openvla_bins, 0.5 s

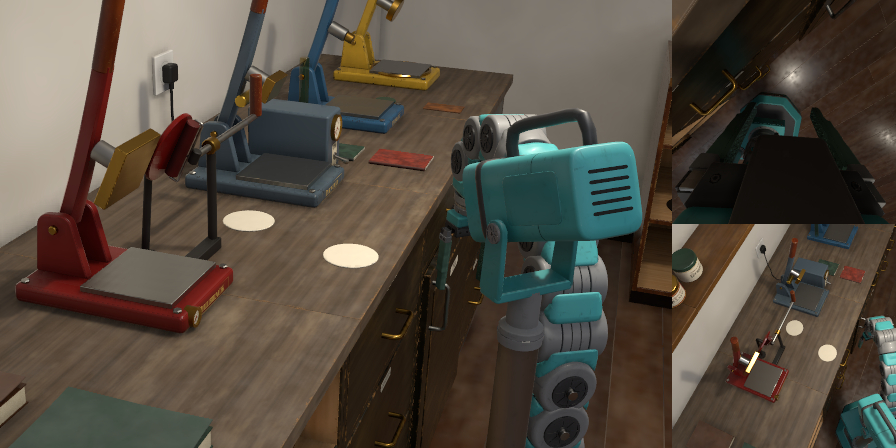R 232 101 1707, -8 90 42, 88 -14 46, 80. Camera 1485, 4 -92 -39

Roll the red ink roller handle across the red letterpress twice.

132 71 101 174 85 166 255
